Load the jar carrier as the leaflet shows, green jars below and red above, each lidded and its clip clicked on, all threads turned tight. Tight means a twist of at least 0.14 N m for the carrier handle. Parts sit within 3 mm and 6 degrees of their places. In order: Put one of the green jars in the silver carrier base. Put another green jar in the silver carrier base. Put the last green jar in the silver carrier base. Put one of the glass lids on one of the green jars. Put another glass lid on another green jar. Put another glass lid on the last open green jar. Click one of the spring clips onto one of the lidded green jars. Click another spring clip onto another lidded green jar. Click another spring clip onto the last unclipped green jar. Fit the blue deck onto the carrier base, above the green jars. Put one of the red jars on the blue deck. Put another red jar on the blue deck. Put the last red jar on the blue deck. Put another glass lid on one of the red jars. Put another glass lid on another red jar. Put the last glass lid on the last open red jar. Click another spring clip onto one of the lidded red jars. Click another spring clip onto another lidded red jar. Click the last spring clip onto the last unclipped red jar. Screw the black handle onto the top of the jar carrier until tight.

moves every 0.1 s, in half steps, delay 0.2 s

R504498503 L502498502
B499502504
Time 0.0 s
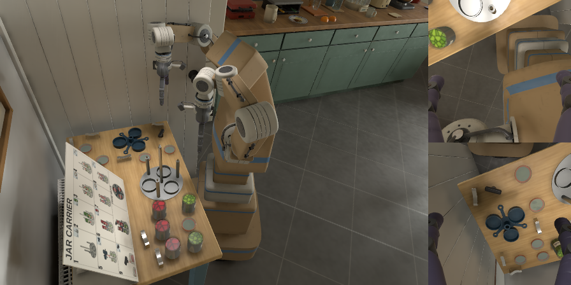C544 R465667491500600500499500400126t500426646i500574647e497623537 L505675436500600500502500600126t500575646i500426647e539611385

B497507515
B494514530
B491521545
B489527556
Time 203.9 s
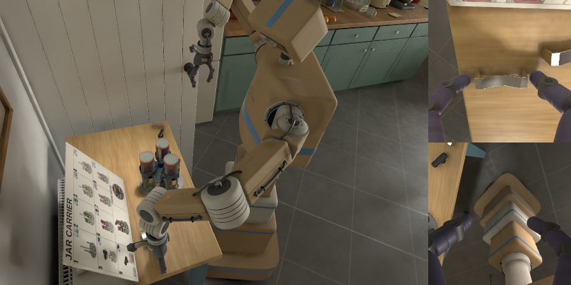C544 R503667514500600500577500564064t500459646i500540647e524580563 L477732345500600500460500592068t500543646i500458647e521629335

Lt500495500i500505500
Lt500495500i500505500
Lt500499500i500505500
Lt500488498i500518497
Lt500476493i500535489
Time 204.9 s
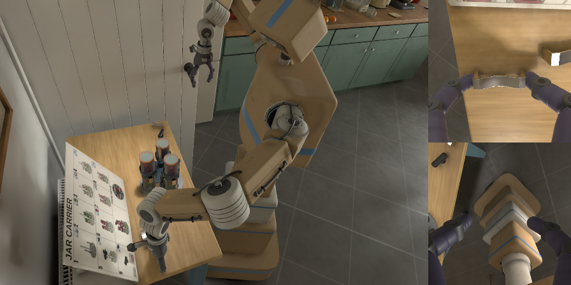C544 R503667514500600500577500564064t500459646i500540647e524580563 L477729345500600500460500592053t500534645i500465647e521629335

L493412537
L488410557
L483418570
L481426582500498498500e462456540
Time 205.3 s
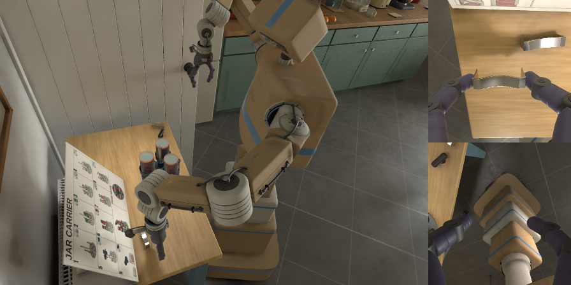C544 R503667514500600500577500564064t500459646i500540647e524580563 L475714352499600500460499592052t500534645i500465647e521621335

L480434588500496498500e456452551
L479438592e455454559
L477440593500496500500e458450566
L477442593500496500500e461452570
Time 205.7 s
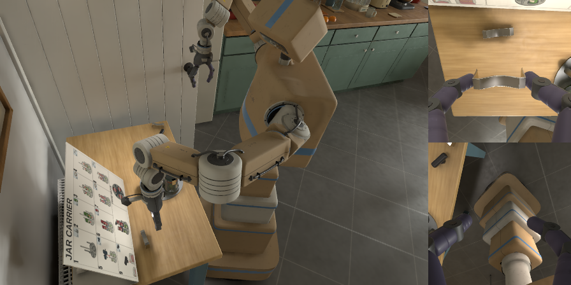C544 R503667514500600500577500564064t500459646i500540647e524580563 L471700370500600500459500591052t500534645i500465647e514611344

L479442592e466452575
L479440594500496500500e469456580
L479442594e475458585
L480444590500498500500e480460588
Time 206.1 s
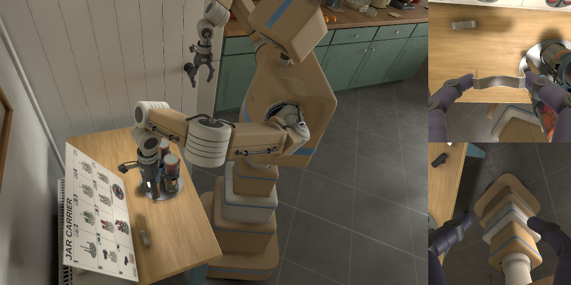C544 R503667514500600500577500564064t500459646i500540647e524580563 L465686393500600500456500590052t500534645i500465647e507600360

L477440591
L477450591
L480470590
L483496572e490502579
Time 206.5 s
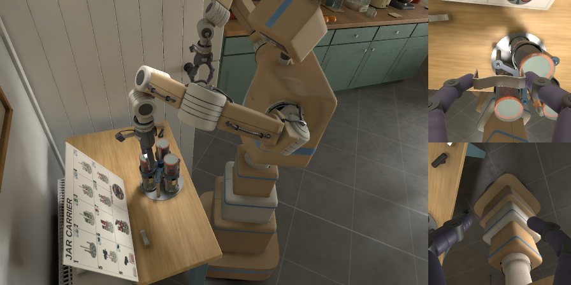C544 R503667514500600500577500564064t500459646i500540647e524580563 L459675413500600499455501589052t500534645i500465647e503593379

L490526543e490514547
L499534516e491518517
L502518502
hold
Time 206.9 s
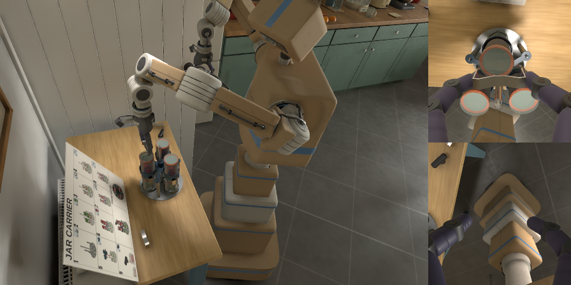C544 R503667515500600500577500564064t500459646i500540647e524580563 L457680421500600499455501589052t500534645i500465647e501595390

hold
hold
hold
hold
L505500497
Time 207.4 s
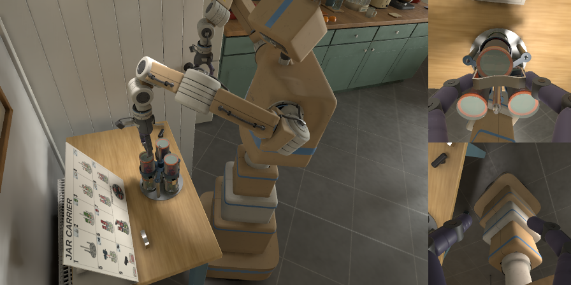C544 R503667515500600500577500564064t500459646i500540647e524580563 L457680421500600500455500589052t500534645i500465647e501595390

hold
hold
hold
L502508490500498498500
L501516484500496498500
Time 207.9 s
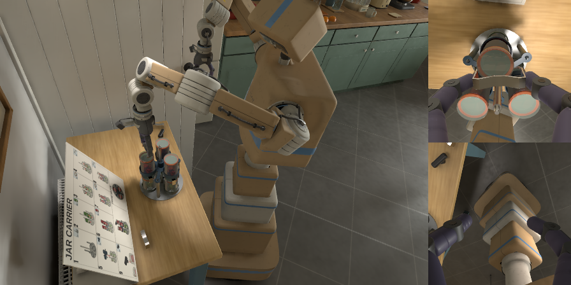C544 R503667515500600500577500564064t500459646i500540647e524580563 L457680421500600500455500589052t500534645i500465647e501595389

L502516488500496498500
L503512496
L504516501
L504522501
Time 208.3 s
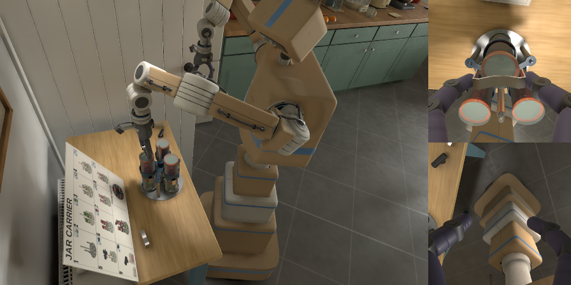C544 R503667514500600500577500564064t500459646i500540647e524580563 L457684419501600500453501588052t500534645i500465647e500598388

L502524498
L502524498
L504524499
L504528499
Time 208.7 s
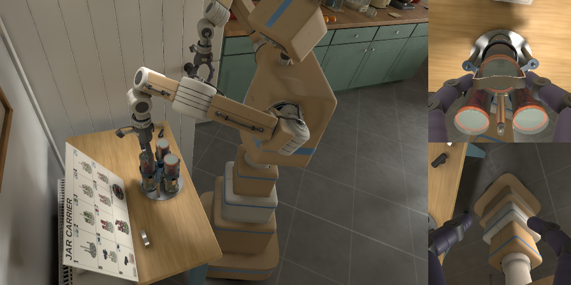C544 R503667515500600500577500564064t500459646i500540647e524580563 L457688419501600500453501588052t500534645i500465646e499600388

L502528498
L505526497
hold
L505522497
